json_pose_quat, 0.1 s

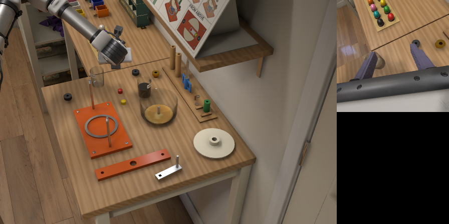R 692 209 130, 21 74 -64, 96 -26 0, 72. Base. Camera 347 -1037 1028, 30 68 -67, 92 -40 2
{"arm": {"position": [0.692, 0.209, 0.130], "rotation": [0.255, -0.720, -0.550, -0.338], "gripper": 0.072}, "base": [0.000, 0.000, 0.000]}

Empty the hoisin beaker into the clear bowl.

{"arm": {"position": [0.712, 0.210, 0.145], "rotation": [0.219, -0.774, -0.472, -0.362]}}
